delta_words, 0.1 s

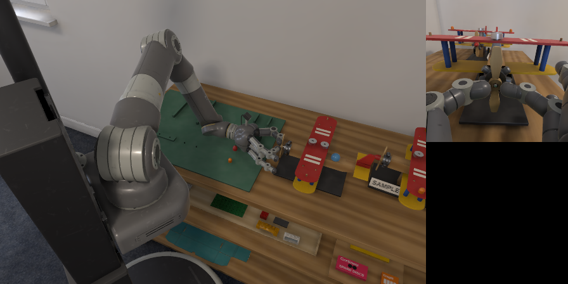R 231 786 836, 89 0 -45, -45 1 -89, 12, tips 0 -21 158, 30 95 177, 0 14 160, -30 95 177. Base. Camera 1636, -1 67 74, 100 2 0

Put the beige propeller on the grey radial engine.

R right 3 near 2 close 12t500504498m500492496r500501499
